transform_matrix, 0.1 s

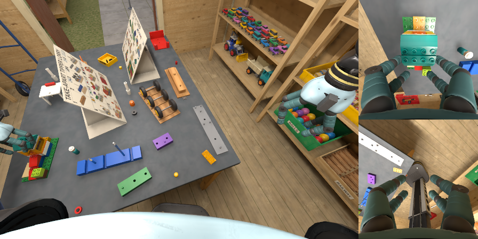R 363 -290 1127, -7 4 -100, -54 -84 0, 46, tips 19 -31 131, 19 31 131, -19 31 131, -19 -31 131. L 313 646 921, -10 -2 -99, 25 -97 -1, 59, tips 18 38 131, 19 -37 131, -19 -26 130, -19 26 130. Base. Head 4 56. Camera 123 6 1464, 56 4 -83, 7 -100 0
right matrix: 0.839 -0.540 -0.067 0.363 -0.539 -0.841 0.043 -0.290 -0.080 0.000 -0.997 1.127; gripper: 0.046; thumb: 0.019 -0.031 0.131; index: 0.019 0.031 0.131; middle: -0.019 0.031 0.131; ring: -0.019 -0.031 0.131
left matrix: 0.963 0.251 -0.100 0.313 0.251 -0.968 -0.018 0.646 -0.101 -0.008 -0.995 0.921; gripper: 0.059; thumb: 0.018 0.038 0.131; index: 0.019 -0.037 0.131; middle: -0.019 -0.026 0.130; ring: -0.019 0.026 0.130
base: 0.000 0.000 0.000
head: 0.072 0.978

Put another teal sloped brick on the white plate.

right matrix: 0.839 -0.540 -0.068 0.363 -0.539 -0.841 0.043 -0.290 -0.080 0.001 -0.997 1.127; ring: -0.019 -0.031 0.130
left matrix: 0.963 0.251 -0.101 0.313 0.250 -0.968 -0.018 0.646 -0.102 -0.008 -0.995 0.920; gripper: 0.065; thumb: 0.018 0.042 0.131; index: 0.019 -0.040 0.131; middle: -0.019 -0.033 0.130; ring: -0.019 0.034 0.130
